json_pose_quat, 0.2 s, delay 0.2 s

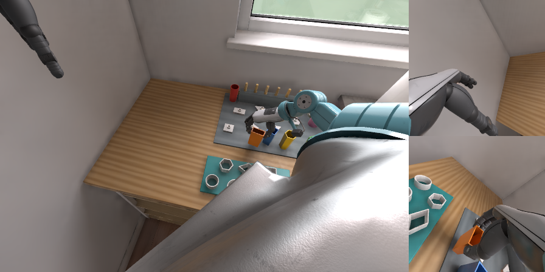R 272 -475 105, 0 0 -100, 92 39 0, 44, tips 15 16 124, 21 75 125, 4 75 125. L 473 -28 499, 0 0 -100, -100 0 0, 96, tips 15 12 123, 21 -106 124, 4 -106 125. Base. Head -40 54. Camera 82 -47 661, 45 -38 -81, -64 -77 0
{"right": {"position": [0.272, -0.475, 0.105], "rotation": [0.001, 0.554, 0.832, 0.000], "gripper": 0.044, "thumb": [0.015, 0.016, 0.124], "index": [0.021, 0.075, 0.125], "middle": [0.004, 0.075, 0.125]}, "left": {"position": [0.473, -0.028, 0.499], "rotation": [0.000, 0.707, -0.707, 0.000], "gripper": 0.096, "thumb": [0.015, 0.012, 0.123], "index": [0.021, -0.106, 0.124], "middle": [0.004, -0.106, 0.125]}, "base": [0.000, 0.000, 0.000], "head": [-0.696, 0.941]}

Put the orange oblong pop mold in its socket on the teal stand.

{"right": {"position": [0.195, -0.442, 0.130], "rotation": [0.002, 0.510, 0.860, 0.000], "gripper": 0.029, "thumb": [0.016, 0.035, 0.120], "index": [0.020, 0.061, 0.123], "middle": [0.004, 0.068, 0.123]}, "left": {"position": [0.472, -0.027, 0.499]}, "head": [-0.694, 0.939]}
